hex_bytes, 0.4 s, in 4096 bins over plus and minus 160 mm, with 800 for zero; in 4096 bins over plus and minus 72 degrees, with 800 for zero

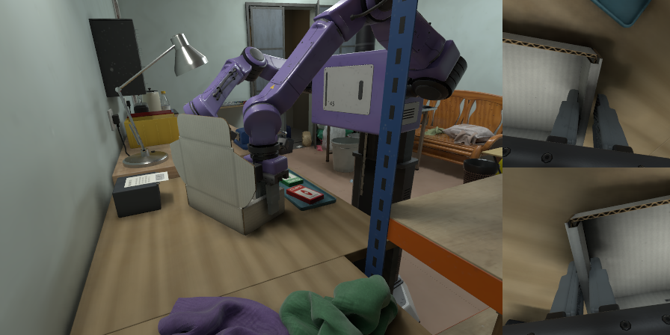R -138 299 717, 1 100 0, 71 -1 -71, 14. L 23 298 561, 3 100 -3, 70 -4 -71, 21. Base. Camera 340, -2 33 94, 100 6 0

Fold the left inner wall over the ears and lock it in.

7FC7FD802800800800E6675585472158B755AD5193800800800
